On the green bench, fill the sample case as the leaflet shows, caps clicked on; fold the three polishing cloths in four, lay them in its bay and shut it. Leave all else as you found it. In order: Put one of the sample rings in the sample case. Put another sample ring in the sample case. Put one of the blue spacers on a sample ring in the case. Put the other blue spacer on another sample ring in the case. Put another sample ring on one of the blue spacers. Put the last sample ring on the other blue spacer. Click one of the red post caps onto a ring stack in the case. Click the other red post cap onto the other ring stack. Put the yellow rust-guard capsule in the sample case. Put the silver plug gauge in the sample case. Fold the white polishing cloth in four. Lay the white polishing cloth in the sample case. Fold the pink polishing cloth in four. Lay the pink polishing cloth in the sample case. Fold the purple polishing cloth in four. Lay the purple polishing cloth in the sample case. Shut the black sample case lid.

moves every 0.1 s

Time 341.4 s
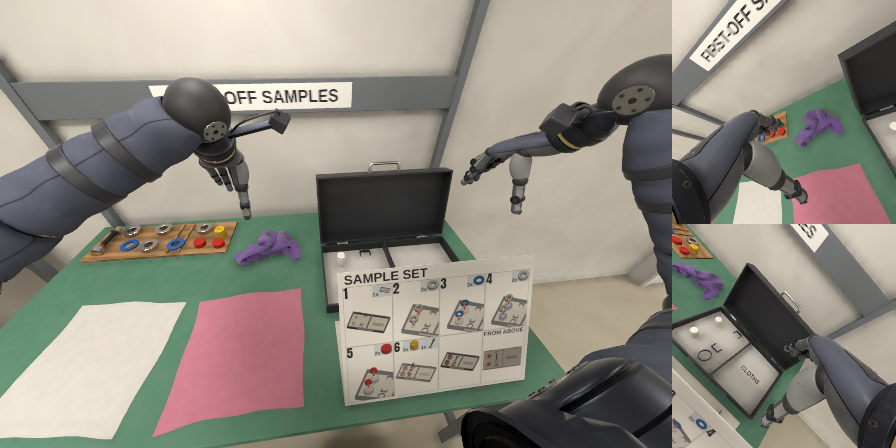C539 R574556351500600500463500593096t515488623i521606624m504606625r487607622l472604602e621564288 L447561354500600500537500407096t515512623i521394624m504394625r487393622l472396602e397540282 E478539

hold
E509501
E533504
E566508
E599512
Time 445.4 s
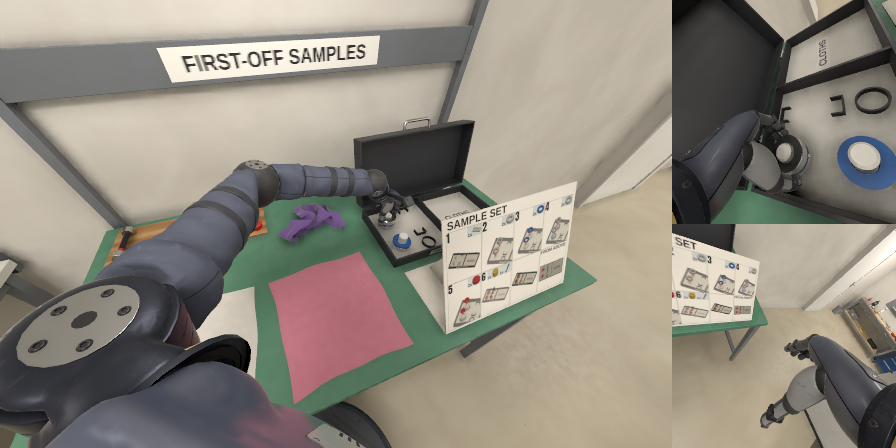C545 R640553241500600500552500585096t515488623i521606624m504606625r487607622l472604602e618563167 L541635397501600500436501423066t515495625i524414626m507414626r490458557l478459551e455563346 E532546

Lm500492500r500502506l500502505
Lt500503500r500501504
Lr500500503l500500502
Lm499500500r500500502l500499503
Lr500500502
Lr500500502
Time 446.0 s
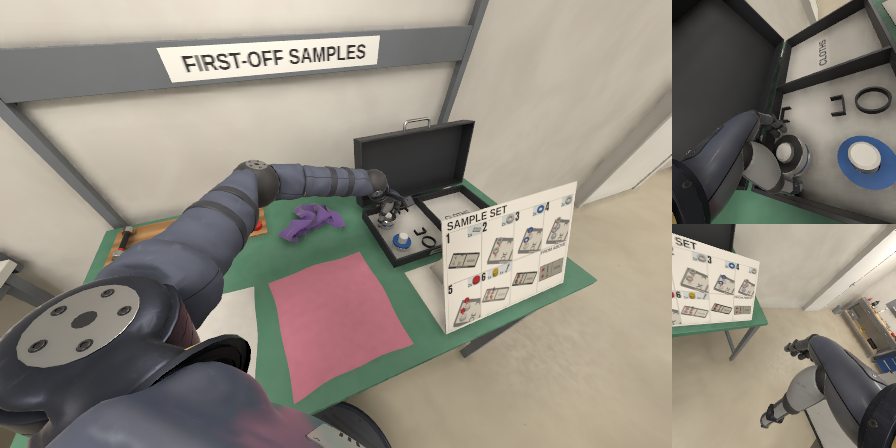C545 R640553241500600500552500585096t515488623i521606624m504606625r487607622l472604602e618563167 L541635397501600500437501423076t515499625i524408626m506408626r490460563l478460558e455563346 E532546

Lr500500502l501500501
Lr500500502
L500496500r500500502l500501501
L500489499l500501501
L496479500
L489472502500498501500
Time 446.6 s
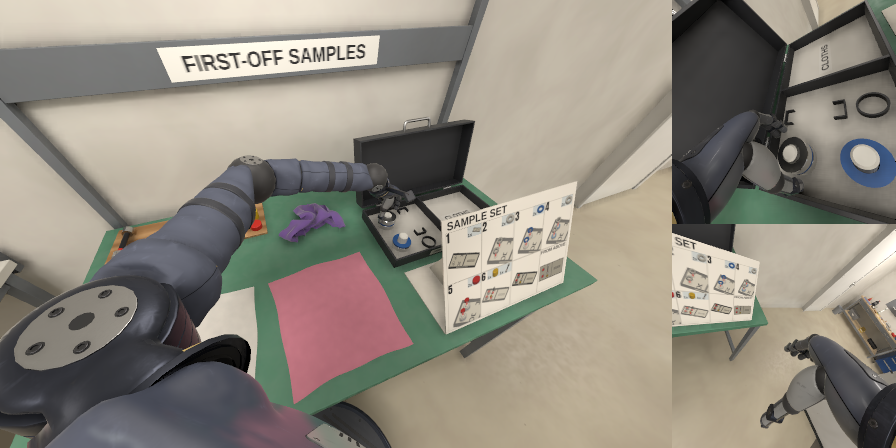C545 R640553241500600500552500585096t515488623i521606624m504606625r487607622l472604602e617563167 L540629398501600500437501422076t515499625i524408626m506408626r490460566l478461559e453561346 E532546

L478473504500496501500
L464480506500496501500
L454488507499496500500e460489498
L450491508499496500500e460491496
L450494507500496501500e460493493
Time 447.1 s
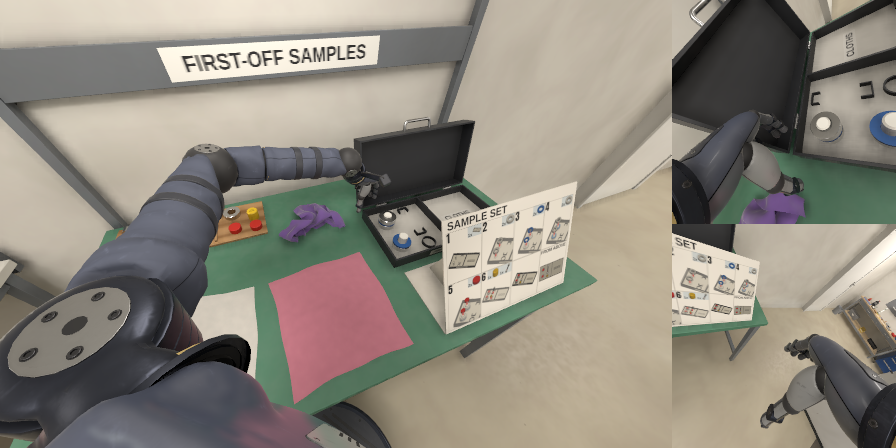C545 R640553241500600500552500585096t515488623i521606624m504606625r487607622l472604602e618563167 L519621401500600500443500418076t515499625i524408626m506408626r490460566l478461559e436555346 E532546

L451497506500496501500e462496491
L450499505499495501500e464496490
L443502510499492501500m497498500e462495487
L447503508499493500500m498498500
L449502505500494500500
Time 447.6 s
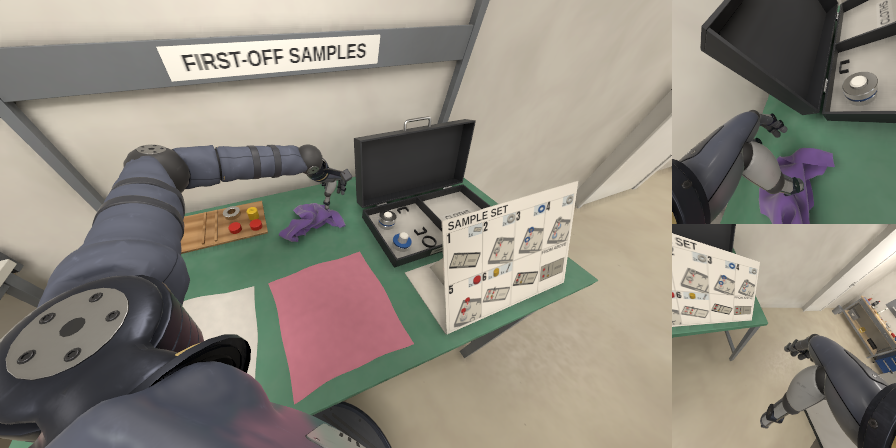C545 R640553241500600500552500585096t515488623i521606624m504606625r487607622l472604602e618563167 L492620403500600500451500413076t515499625i524408626m506408626r490460566l478461559e416552339 E532546

L450501502500494500500
L451499501500493500500
L451499502500494500500
L450501503499494500500
L449503503499494500500
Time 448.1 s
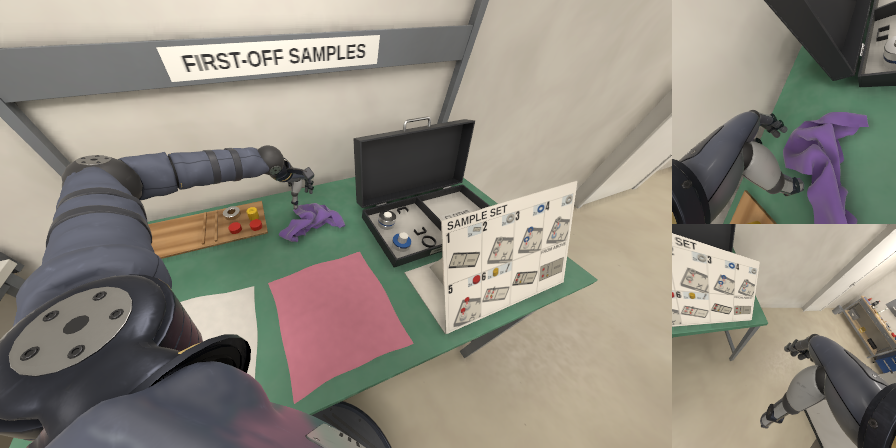C545 R640553241500600500552500585096t515488623i521606624m504606625r487607622l472604602e618563167 L464620405500600500462500407076t515499625i524408626m506408626r490460566l478461559e399552330 E532546

L450502502500494500500
L450501501500494500500
L451501501500494501500
L450502502500493501500
L450502503500493500500
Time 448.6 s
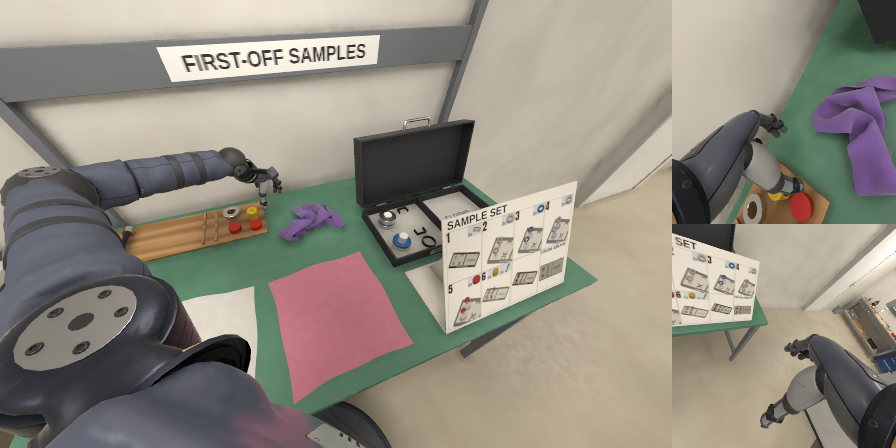C545 R640553241500600500552500585096t515488623i521606624m504606625r487607622l472604602e618563167 L437621406500600500474500404076t515499625i524408626m506408626r490460566l478461559e388551319 E532546

L449503503500494500500
L450503503500494500500
L451505503500494500500
L451508503500495500500
L453514503500496500500
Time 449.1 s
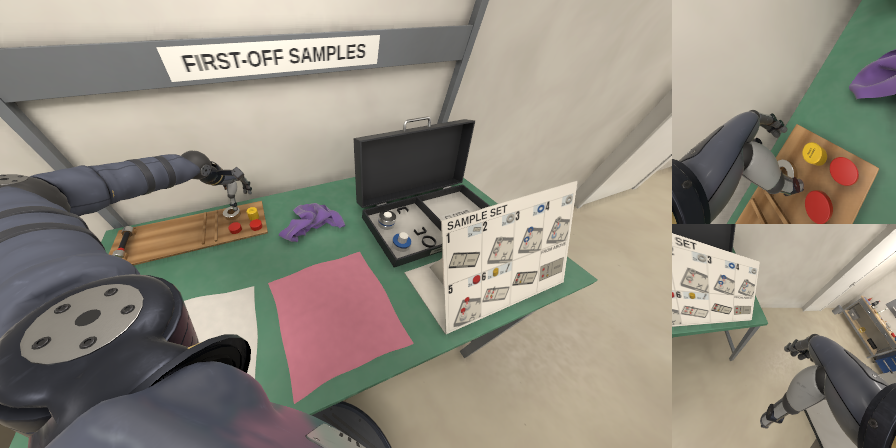C545 R640553241500600500552500585096t515488623i521606624m504606625r487607622l472604602e618563167 L410624408500600500483500401076t515499625i524408626m506408626r490460566l478461559e383549312 E532546

L455521504500496500500
L465526503500497501500
L480530502500498501500
L492529501500498500500
L499523500
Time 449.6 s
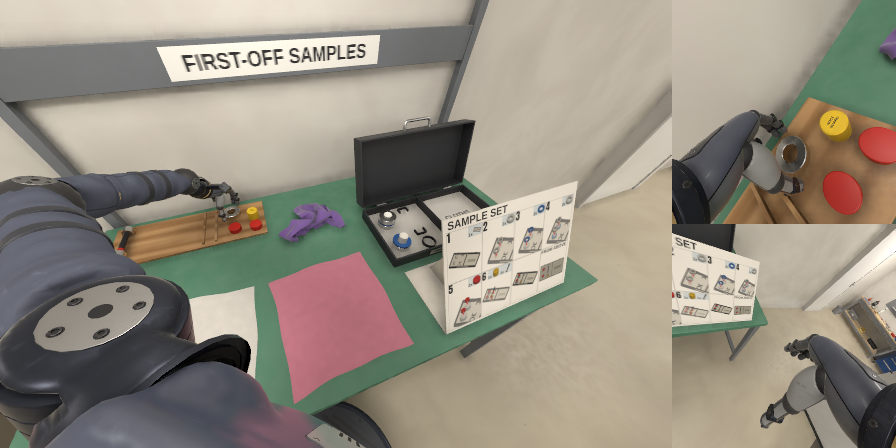C545 R640553241500600500552500585096t515488623i521606624m504606625r487607622l472604602e618563167 L397639409500600499488499401076t515499625i524408626m506408626r490460566l478461559e385552315 E532546

L500515500
L500506500
hold
Lm500499500
hold
Lt500496500i500504500m500505500
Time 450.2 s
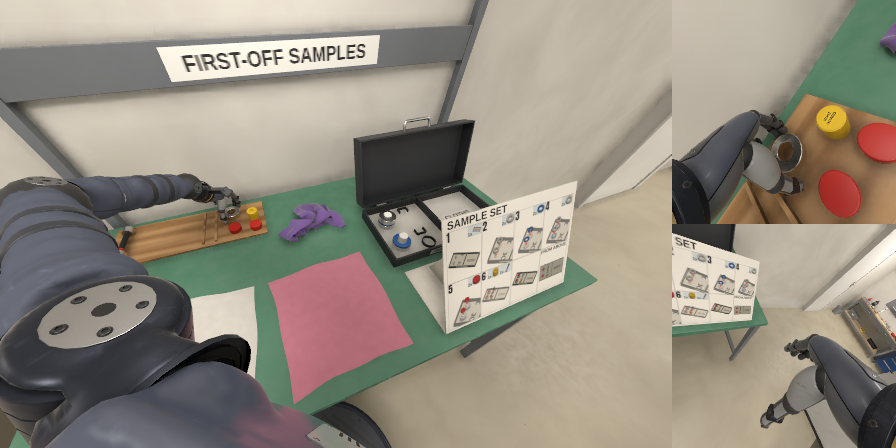C545 R640553241500600500552500585096t515488623i521606624m504606625r487607622l472604602e618563167 L397641409500600500488500401077t515499625i524408626m506408625r490460566l478461559e386553317 E532546

L500500500
L500499500t500496500i500504500m500505500
Lt500496500i500504500m500505500
L500499500500500500500t500496500i500504500m500505500
Lt500496500i500504500m500505500
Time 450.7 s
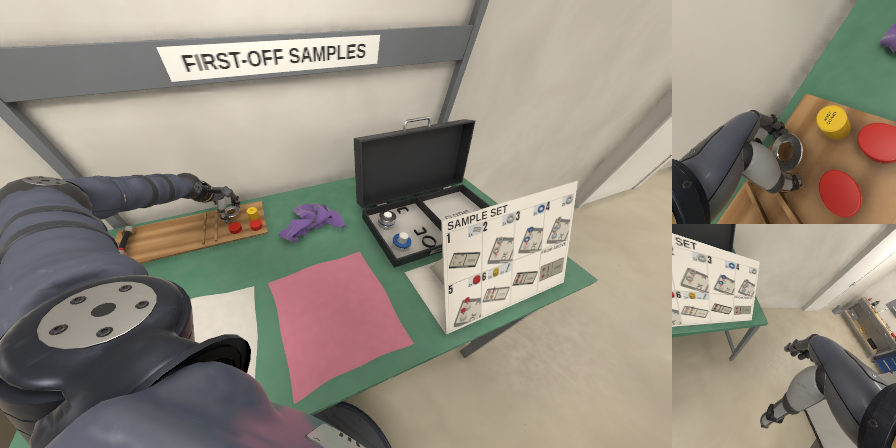C545 R640553241500600500552500585096t515488623i521606624m504606625r487607622l472604602e618563167 L397641409500600500488500401063t515493625i524414626m506415625r490460566l478461559e386553316 E532546

Lt500496500i500504500m500505500
Lt500496500i500505500m500505500
Lt500496500m500505500
Lt500496500i500500499m500499500
Lt500497500i500501500m500501500
Lt501488499i499506500m500506499r500500498l500499498
Lt501480497i499511499m500511497r500500497l501500497
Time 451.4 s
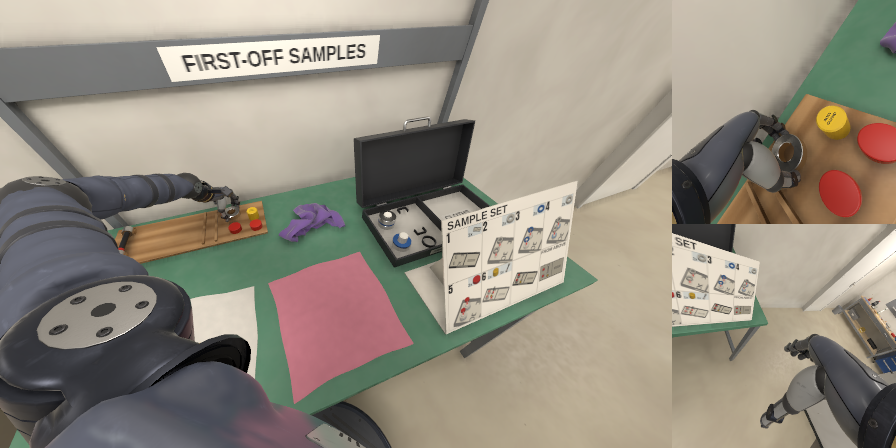C545 R640553241500600500552500585096t515488623i521606624m504606625r487607622l472604602e618563167 L397641409500600500488500401054t515488624i524419626m506419625r490460565l478461559e386553316 E532546

Lt501477496i499512498m500512497l501499497
Lt501476496i499513498m500513497r500500497l501499497
Lr500500497
Ll500500498
Lr500500497l500500498
hold
L500495500r500499497l500499498
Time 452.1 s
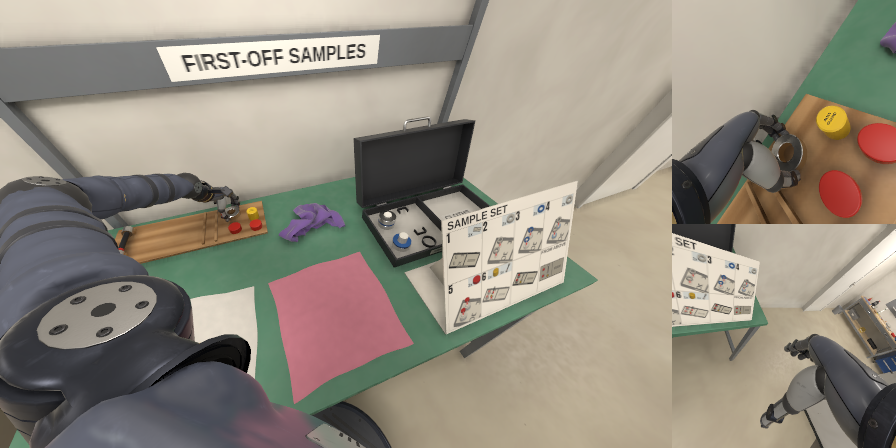C545 R640553241500600500552500585096t515488623i521606624m504606625r487607622l472604602e618563167 L397641409500600499488499401052t515487624i524420625m506420625r491460559l479460554e386553316 E532546

L500485500500501500500
L502474499500502500500
L507465498500505500500r499499499l500499498
L519465495501507500500
L534472491500508500500
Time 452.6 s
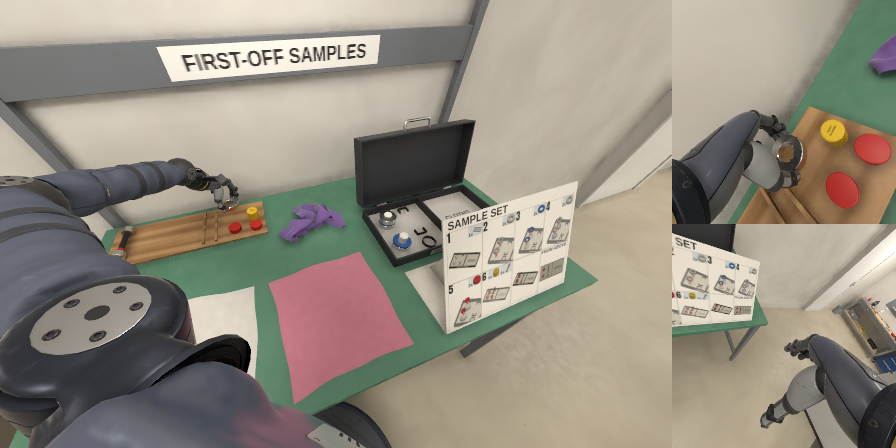C545 R640553241500600500552500585096t515488623i521606624m504606625r487607622l472604602e618563167 L401628408499600500482500402052t515487624i524420625m506420625r490459557l478458551e382549312 E532546

L544480489500508500500r500499499
L548484489500507500500
L550489489500507499500
L551493489500508499500
L550496489499509500500
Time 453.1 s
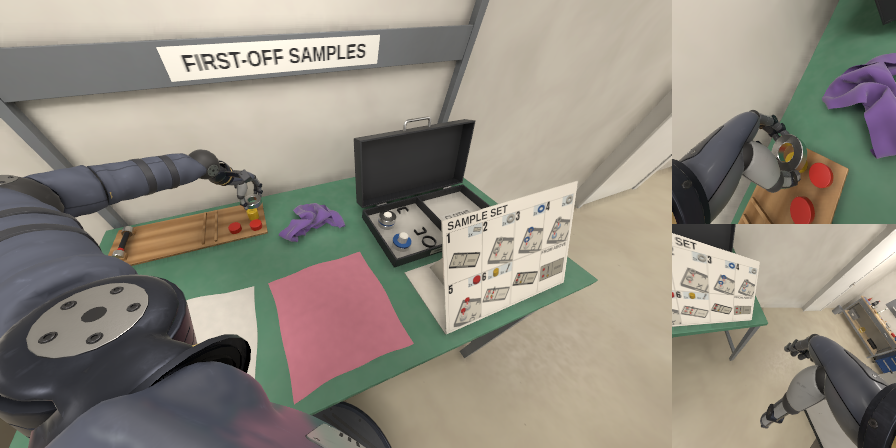C545 R640553241500600500552500585096t515488623i521606624m504606625r487607622l472604602e618563167 L427621402500600500468500405052t515487624i524420625m506420625r490458556l478458551e382549311 E532546

L550497490499510500500
L551497491500511499500
L551498490500512500500
L551498491500512500500
L551497492500511499500e517503520
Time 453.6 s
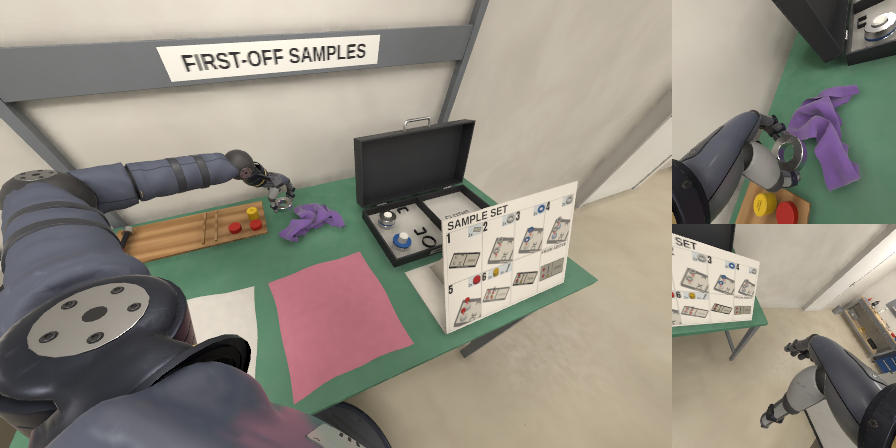C545 R640553241500600500552500585096t515488623i521606624m504606625r487607622l472604602e618563167 L454620397499600500449500414052t515487624i524420625m506420625r490458556l478458551e388552319 E532546

L550498492500511500500
L550497492500511500500
L551498491500511500500
L551498492500510499500
L550499491500510499500
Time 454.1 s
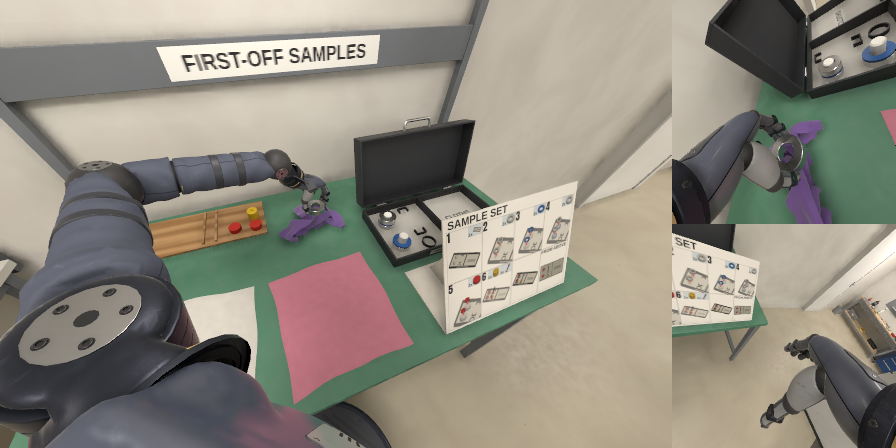C545 R640553241500600500552500585096t515488623i521606624m504606625r487607622l472604602e618563167 L482619392500600500433499426052t515487624i524420625m506420625r490458556l478458551e400555330 E532546

L550498491500511500500
L550498490500511500500e531502519
L550498489501511500500
L550498488501511500500
L550499487500510499500
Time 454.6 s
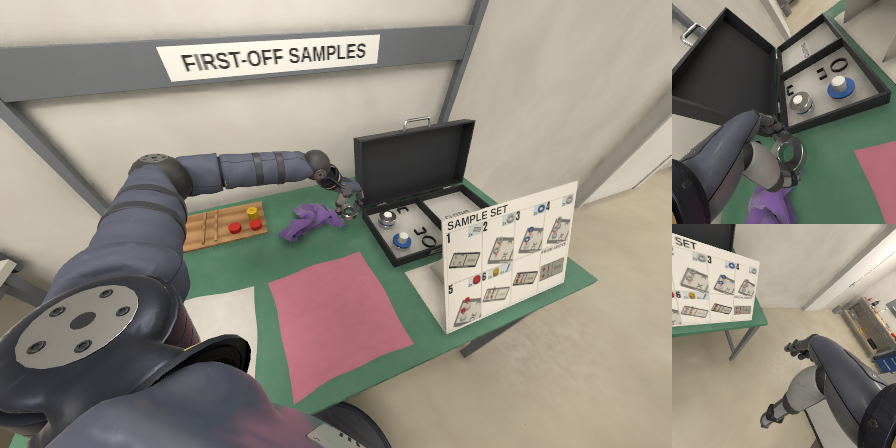C545 R640553241500600500552500585096t515488623i521606624m504606625r487607622l472604602e618563167 L509619387499600500419499442052t515487624i524420625m506420625r490458556l478458551e417557340 E532546

L549501486500509499500
L548503485500508500500e537503511
L548505484500508500500e540503510
L547507483500508500500
L543508483501507500500
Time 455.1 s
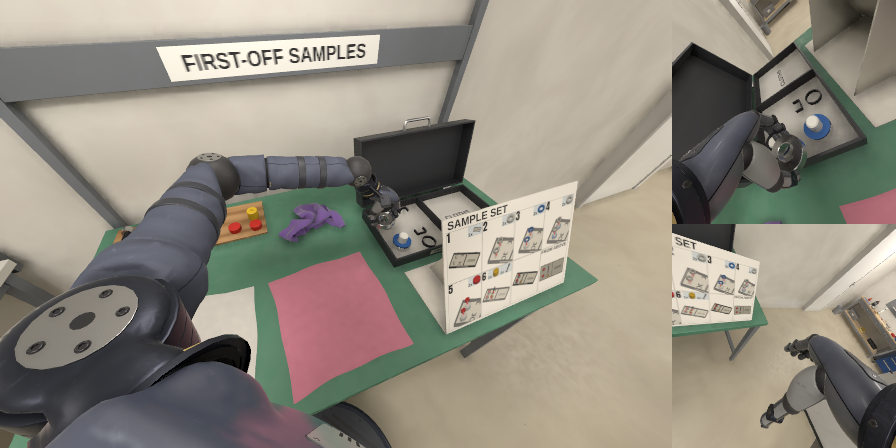C545 R640553241500600500552500585096t515488623i521606624m504606625r487607622l472604602e618563167 L535622379499600499411499455052t515487624i524420625m506420625r490458556l478458551e438560346 E532546

L538507485501505499500
L530505488500504499500
L521504491500503499500
L512502494500502500500
L505500497500501500500
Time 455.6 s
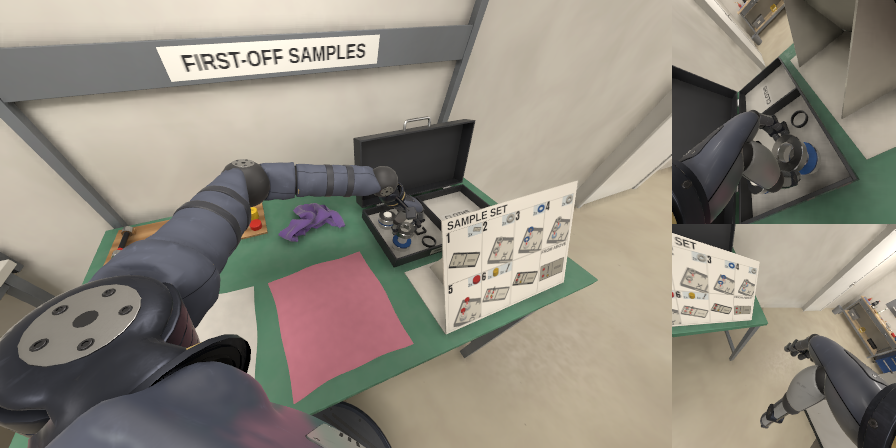C545 R640553241500600500552500585096t515488623i521606624m504606625r487607622l472604602e617563167 L549625373500600500408500462052t515487624i524420625m506420625r490458556l478458551e450563346 E532546

hold
Lt503476496r500499499
hold
hold
hold
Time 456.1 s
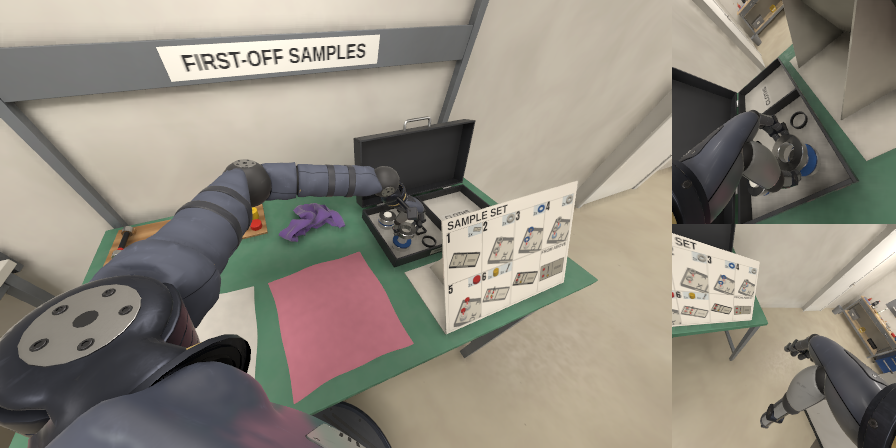C545 R640553241500600500552500585096t515488623i521606624m504606625r487607622l472604602e618563167 L550625373500600500407500462052t516487624i524420625m506421625r490457556l478458551e451563346 E532546

L500500500
L500501500
L500503500
L500503500t500476496
L499504499
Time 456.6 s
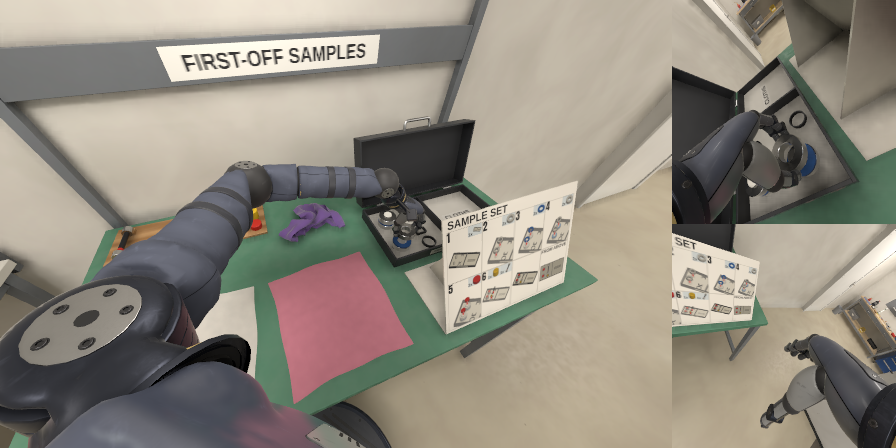C545 R640553241500600500552500585096t515488623i521606624m504606625r487607622l472604602e618563167 L550627373500600500407500462052t516488624i524420625m506421625r490457556l478458551e451564346 E532546

L499504499
L499505500
L500505500e502499500
L500505500
L500504500
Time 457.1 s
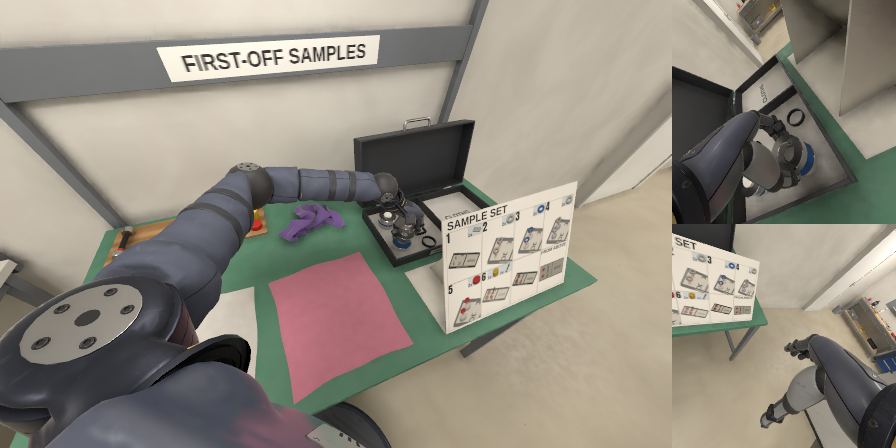C545 R640553241500600500552500585096t515488623i521606624m504606625r487607622l472604602e618563167 L550630373500600500407500462052t515487624i524420625m506421625r490457555l478458551e452565346 E532546

L500505499
L500504499
L500504500
L500505500
L500505500
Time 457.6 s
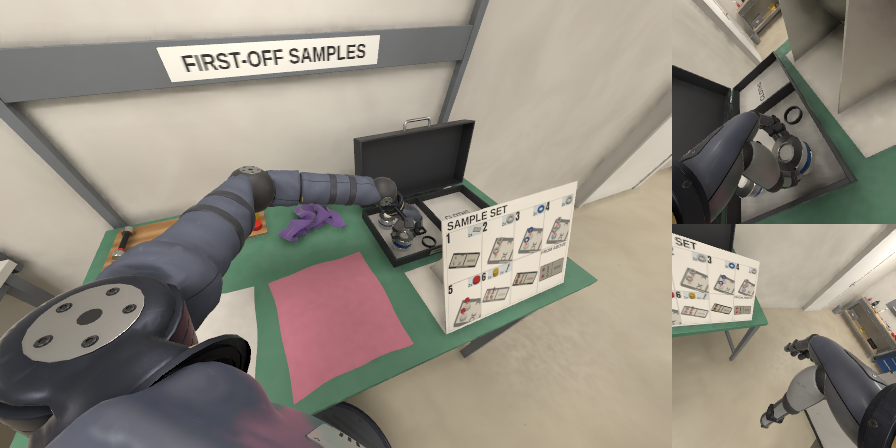C545 R640553241500600500552500585096t515488623i521606624m504606625r487607622l472604602e618563167 L550633373500600500407500462052t515487624i524420625m506421625r490457556l478458551e452567345 E532546

L500504499
L499503499
L499503500
L500503500
L500502499
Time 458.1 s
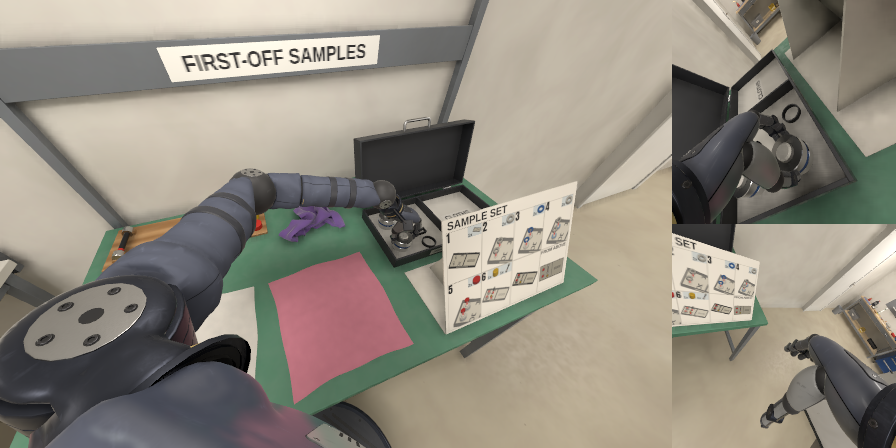C545 R640553241500600500552500585096t515488623i521606624m504606625r487607622l472604602e618563167 L550635373500600500407500462052t515488624i524420625m506421625r490457556l478458551e453568345 E532546

hold
hold
hold
L500499500
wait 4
L500499500
hold
hold
L500500500t502483498i499508500m500508499
Lt500495500i500502500m500503500
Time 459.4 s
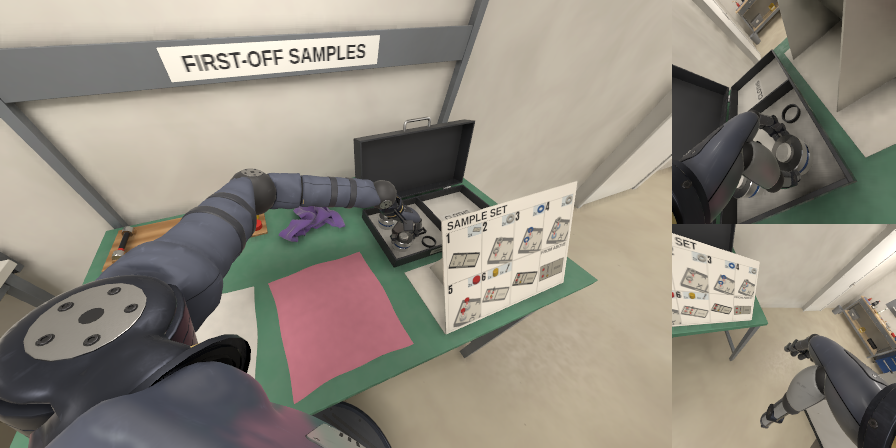C545 R640553241500600500552500585096t515488623i521606624m504606625r487607622l472604602e618563167 L550635373500600500407500462053t515488624i524420625m506420625r490457556l478458551e453568345 E532546

Lt500501500i500499500m500499500
Lt500502500i500498500m500498500
Lt500503500i500497500m500497500
Lt500504500i500496500m500495500r500500501
Lt500506500i500494500m500493500r500501502l500501501
Lt500504500r500502506l501502505
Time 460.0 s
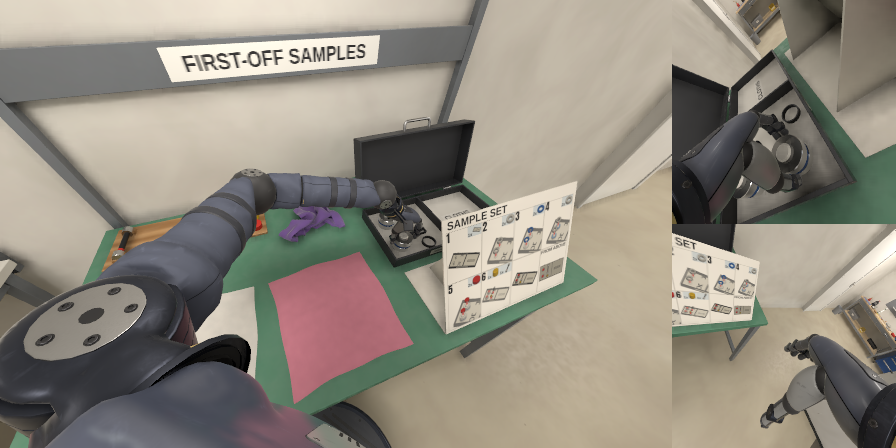C545 R640553241500600500552500585096t515488623i521606624m504606625r487607622l472604602e618563167 L550635373500600500407500462066t515494625i524413625m506413625r490458557l478459551e453568345 E532546

Lr500501504l501503505
Lr500501506l501502506
Lr500501505
Lr500501505l500500503
Lr500500502
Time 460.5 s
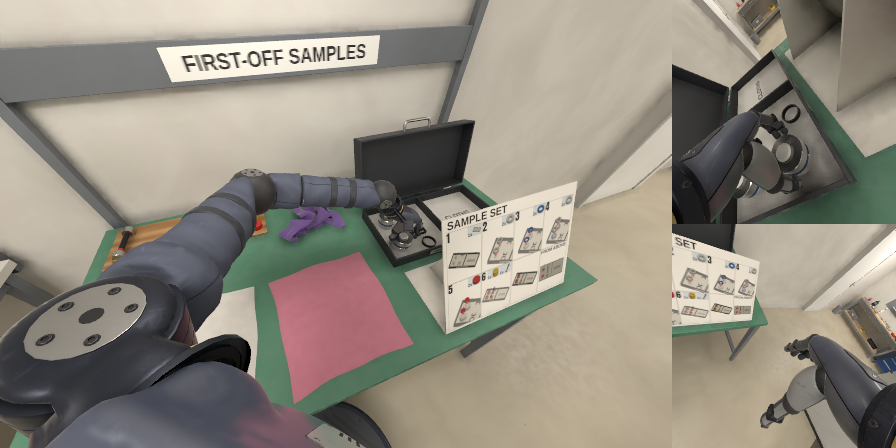C545 R640553241500600500552500585096t515488623i521606624m504606625r487607622l472604602e618563167 L550635373500600500407500462069t515495625i524412625m506411625r490460565l479461558e453568345 E532546

Lr500500501l500500501
Ll500500501
L500498500
L499491500
L498482500
L495474501500497500500
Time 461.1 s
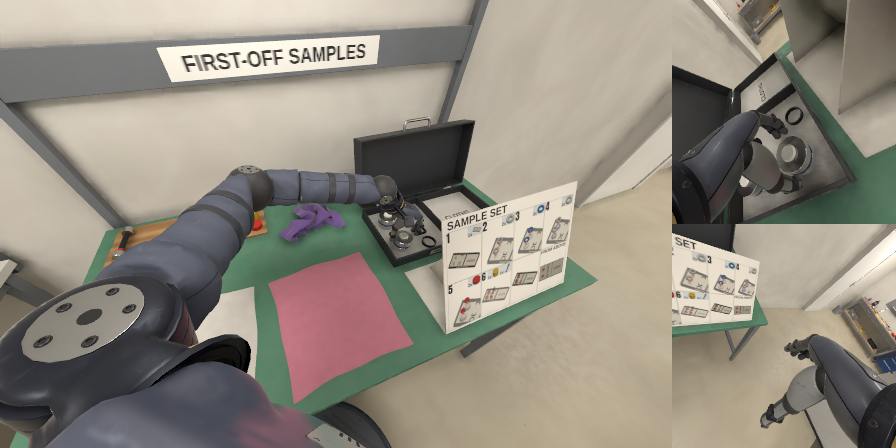C545 R640553241500600500552500585096t515488623i521606624m504606625r487607622l472604602e618563167 L550630373500600500408500462069t515495625i524412625m506411625r490460566l479461559e452566346 E532546

L487471502500494500500
L472476506500491500500
L458484509500490500500
L451490509500490500500e457489496
L450493509500491500500
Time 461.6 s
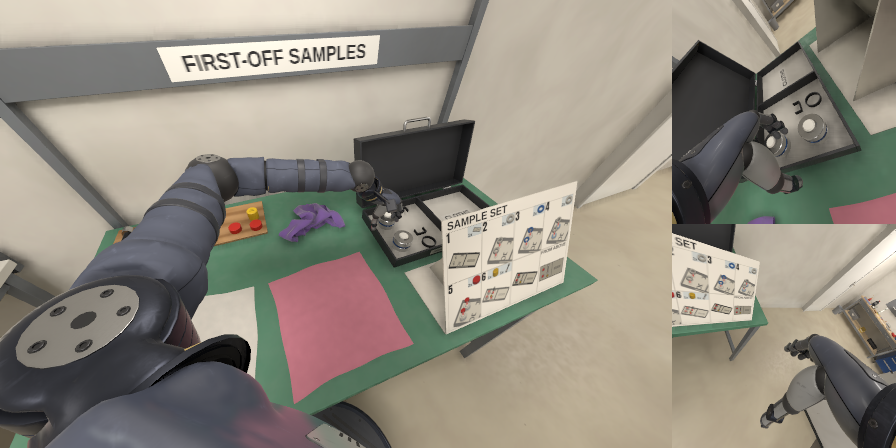C545 R640553241500600500552500585096t515488623i521606624m504606625r487607622l472604602e618563167 L531620377500600501416500447069t515495625i524412625m506411625r490460566l479461559e435560345 E532546

L450495509499490500500
L450497508499489501500
L450499507500488501500
L450500506500486500500
L450501505500486500500
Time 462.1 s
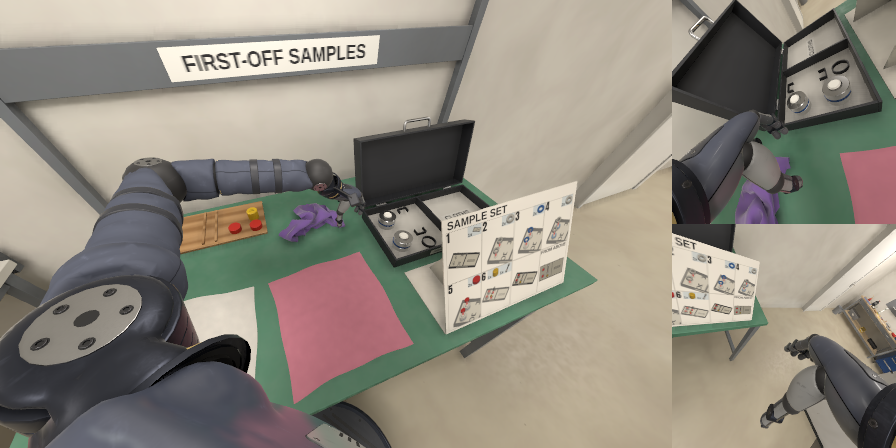C545 R640553241500600500552500585096t515488623i521606624m504606625r487607622l472604602e618563167 L504619381500600500430500428069t515495625i524412625m506411625r490460566l479461559e413558338 E532546

L450501505500486500500
L450501505499486501500
L449501504499486501500
L450501504500486500500
L450501504500485500500
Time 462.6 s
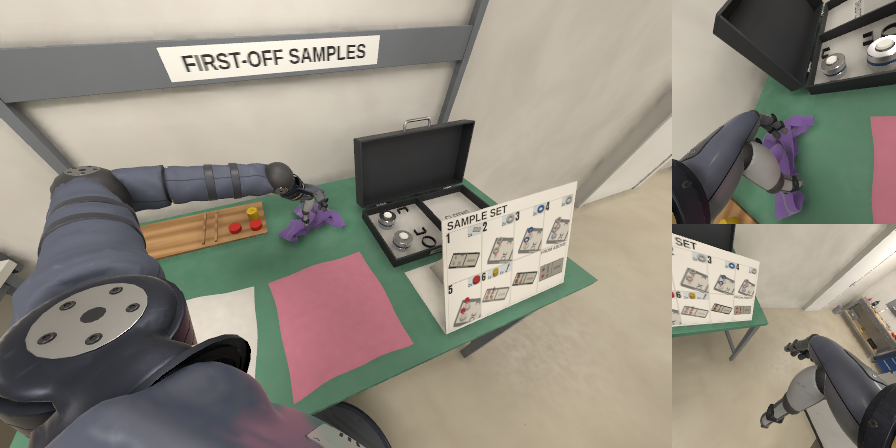C545 R640553241500600500552500585096t515488623i521606624m504606625r487607622l472604602e618563167 L476620383500600500451500413069t515495625i524412625m506411625r490460566l479461559e395555326 E532546

L449501504500485500500
L449502504500486500500
L450502504500486501500
L450502504499486501500
L450502504500485500500
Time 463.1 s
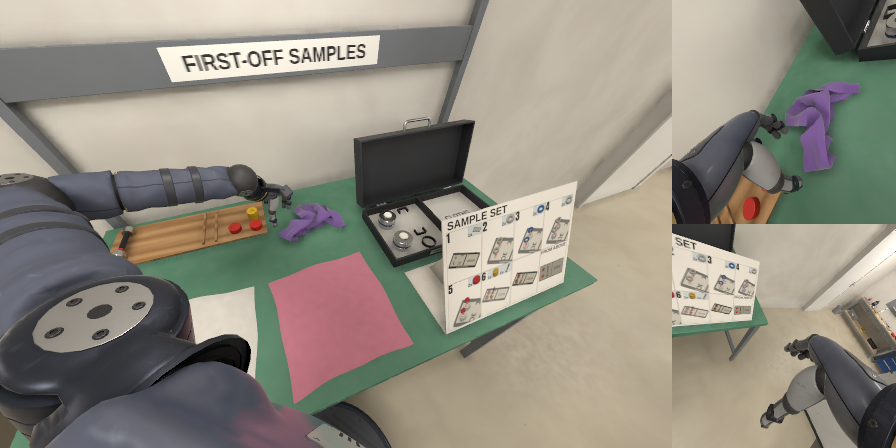C545 R640553241500600500552500585096t515488623i521606624m504606625r487607622l472604602e618563167 L449621385500600500477500403069t515495625i524412625m506411625r490460566l479461559e384550314 E532546

L450502504500485500500
L449503504500485500500
L449504504500486500500e489495482
L450507505500488500500e490497485
L452510506500490500500e493498487
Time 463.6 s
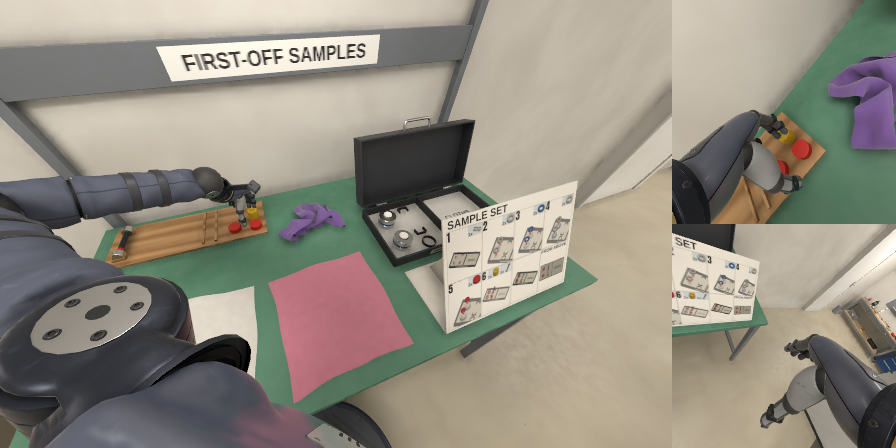C545 R640553241500600500552500585096t515488623i521606624m504606625r487607622l472604602e618563167 L421623388500600500502500400069t515495625i524412625m506411625r490460566l479461559e377546303 E532546

L454516506500492501500
L459524504500492501500
L474528503500493500500
L488530502500495500500
L496526501
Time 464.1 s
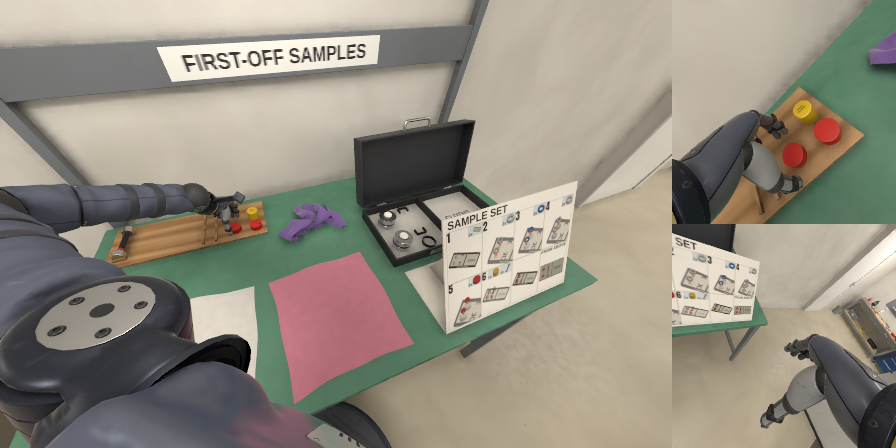C545 R640553241500600500552500585096t515488623i521606624m504606625r487607622l472604602e618563167 L406637390500600499514499401069t515495625i524412625m506411625r490460566l479461559e377546304 E532546

L499519500
L500510499
hold
hold
hold
L501499501t500496500i500505500m500505500
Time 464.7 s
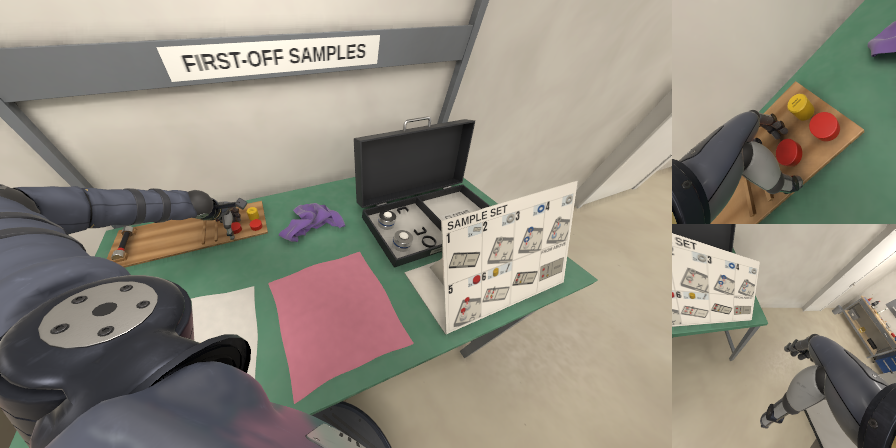C545 R640553241500600500552500585096t515488623i521606624m504606625r487607622l472604602e618563167 L406641389500600499514499401069t515495625i524412625m506411625r490460566l479461559e379547306 E532546

L502498501
Lt500496500i500505500m500505500
Lt500496500i500505500m500505500
Lt500496500i500505500m500505500
Lt500496500i500505500m500505500
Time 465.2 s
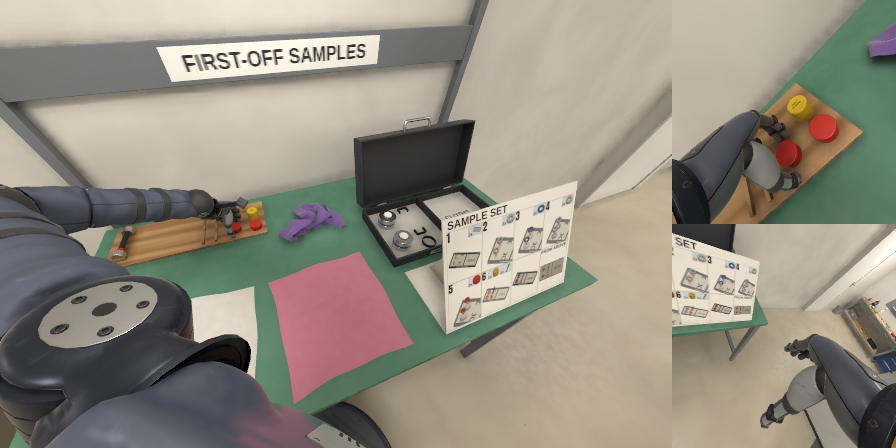C545 R640553241500600500552500585096t515488623i521606624m504606625r487607622l472604602e618563167 L407640390500600500514500401055t515490625i524420625m506419625r490460566l479461559e379547306 E532546

Lt500496500i500505500m500505500
Lt500496500i500505500m500505500
Lt500496500i500505500m500505500
Lt500496500i500505500m500505500
Lt500496500i500505500m500505500
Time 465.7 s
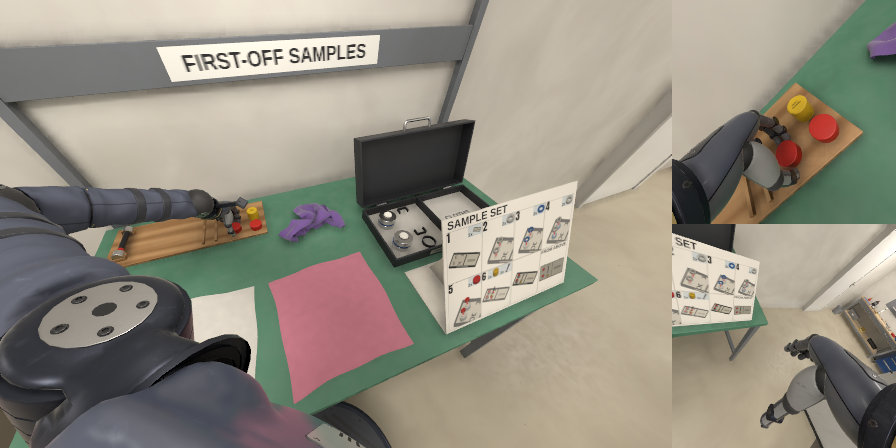C545 R640553241500600500552500585096t515488623i521606624m504606625r487607622l472604602e618563167 L407640390500600500514500401042t515484625i524427625m506426625r490460566l479461559e379547306 E532546

Lt500495500i500505500m500505500
Lt500495500i500505500m500505500
Lt500499500i500501500m500501500
Lt501488498i499505499m500505498r500500499l500500499
Lt502477495i498510497m500509496r500500497l501500497
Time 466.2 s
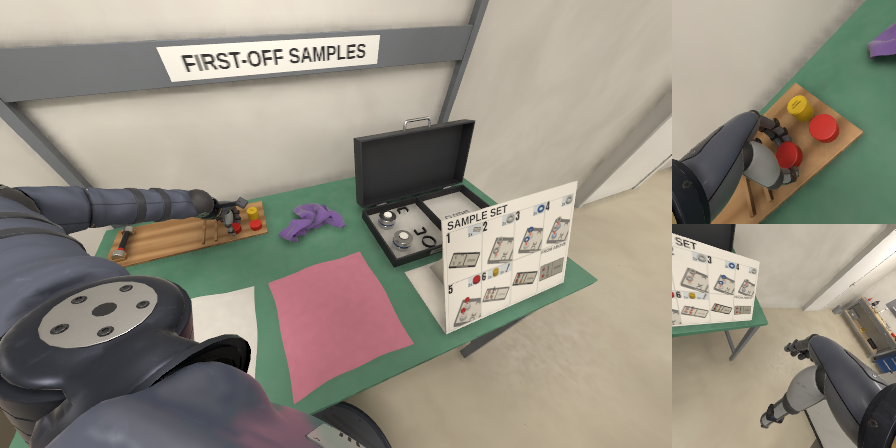C545 R640553241500600500552500585096t515488623i521606624m504606625r487607622l472604602e618563167 L407640390500600500514500401036t515481625i524431626m506430625r490460565l478461559e379547306 E532546

Lt503470492i498514496m500513495
Lr500500497
L500498500t502470491i498515496m499515495r500500497l501499497
L500490500
L501480500500501500500r500500497
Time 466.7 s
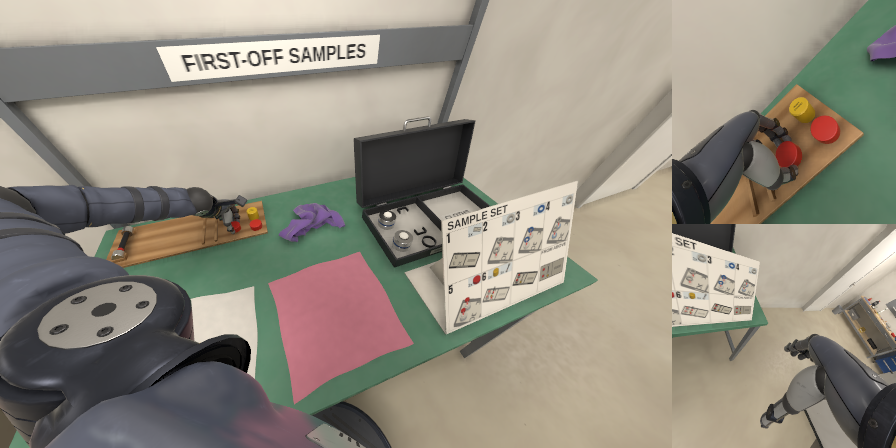C545 R640553241500600500552500585096t515488623i521606624m504606625r487607622l472604602e618563167 L407637390500600499514499401034t515480624i524431625m505431625r491460561l479460554e378547305 E532546

L505471500501503500500i498516496r500500497l500500498
L511466500501505500500
L526470501500507500500
L540476502499507500500r499499498l500499499
L549483503499507500500
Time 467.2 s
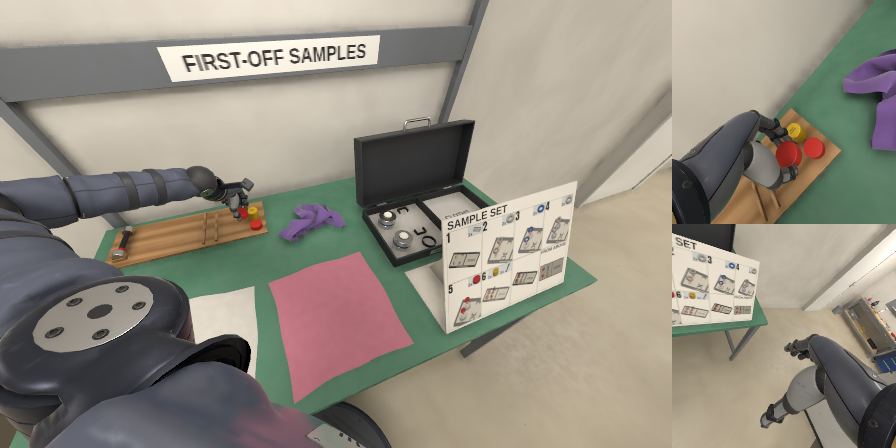C545 R640553241500600500552500585096t515488623i521606624m504606625r487607622l472604602e618563167 L420622390500600500503500400034t515480624i524431626m505431625r490460558l479460552e377545303 E532546

L550489504500506500500
L551493504500507500500r500499499l500499499
L551496504500509500500
L551497504500510499500
L551498504500510499500r500498499
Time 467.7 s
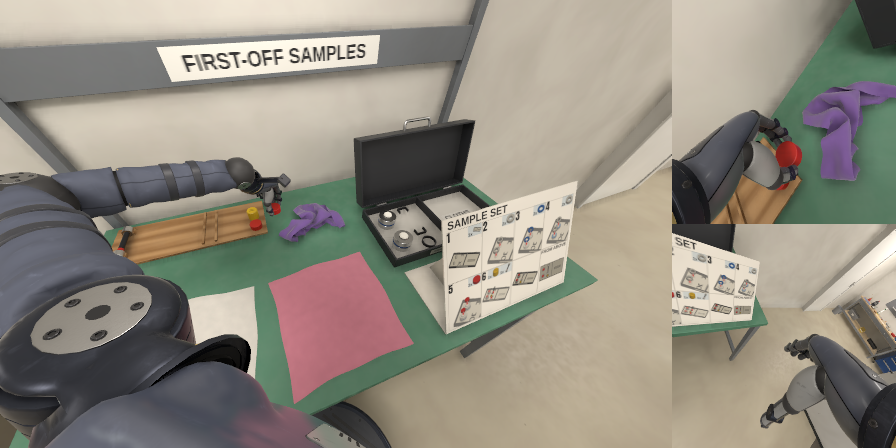C545 R640553241500600500552500585096t515488623i521606624m504606625r487607622l472604602e618563167 L448619392500600500488500401034t515480624i524431626m505431625r490458557l478459551e384550315 E532546

L551499505500510500500e522507527
L552499506500510500500e525505527
L552498506500510500500
L551500505500509500500
L551499505501509500500
